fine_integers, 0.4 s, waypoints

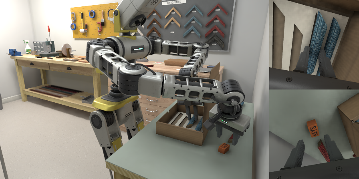R 579 -138 62, 0 42 -91, -96 25 12, 44. L 409 16 34, 19 6 -98, 98 5 19, 21. Base. Camera 647 -805 417, -55 79 -29, 82 57 -1
57867,-13814,6151,-17048,22688,5076,4388,40917,1558,3355,20846,22085,2651,2089,0,0,0

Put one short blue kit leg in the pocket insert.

57853,-13789,6247,-17096,22649,4947,4388,40865,1280,3155,20715,21985,2521,38,-1,0,5
